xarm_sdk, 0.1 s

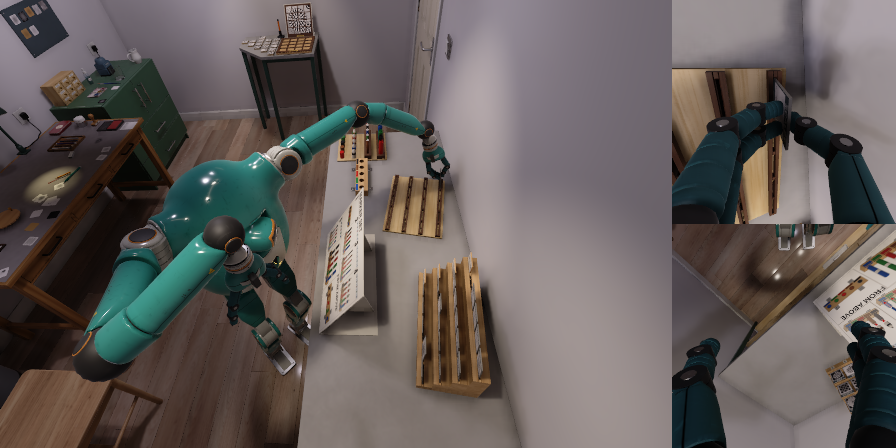R 352 -119 366, 0 0 -100, 0 100 0, 126, tips 0 -75 146, 12 74 147, -12 74 147. L 307 825 75, 34 18 -92, 81 45 39, 0, tips 0 8 145, 12 -7 146, -12 -7 146. Base. Camera 779 -223 1041, -49 43 -76, 73 68 -8
right.set_servo_cartesian([352.1, -118.9, 366.2, 179.9, 0.1, 179.9])
right.set_gripper_position(850)
right.move_thumb(0.0, -74.9, 145.6)
right.move_index(11.5, 73.6, 146.7)
right.move_middle(-11.5, 73.6, 146.7)
left.set_servo_cartesian([307.5, 825.4, 75.1, 157.2, 0.4, 118.9])
left.set_gripper_position(0)
left.move_thumb(0.0, 7.6, 145.0)
left.move_index(11.5, -7.5, 146.5)
left.move_middle(-11.5, -7.3, 146.2)
base.move(0.0, 0.0, 0.0)

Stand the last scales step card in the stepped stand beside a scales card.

right.set_servo_cartesian([352.0, -119.3, 366.2, 179.9, 0.1, 179.9])
left.set_servo_cartesian([309.7, 820.5, 101.1, 157.1, 0.4, 118.9])
left.move_thumb(0.0, -19.5, 126.7)
left.move_index(11.5, 15.2, 134.0)
left.move_middle(-11.5, 14.3, 134.6)
